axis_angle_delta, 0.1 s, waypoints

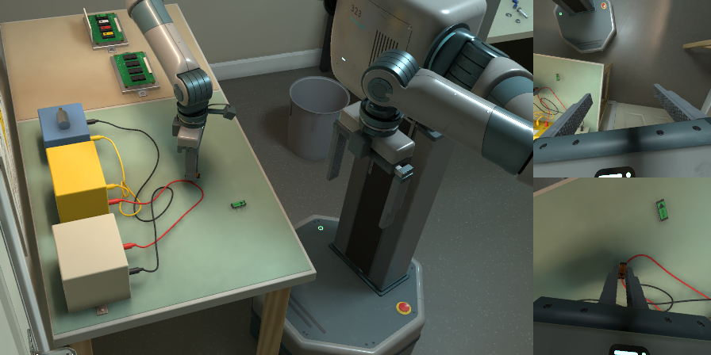R 467 -188 840, 0 0 -100, 69 72 0, 15. L 432 293 1157, 0 0 -100, 0 100 0, 128. Base. Camera 1122 790 1990, -49 -52 -70, -79 61 9

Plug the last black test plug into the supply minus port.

right position: -1.3 -1.3 -0.2; rotation: 0.00 0.01 1.00 27.5; gripper: 1.0
left position: 0.0 0.0 0.0
base: 0.0 0.0 0.0
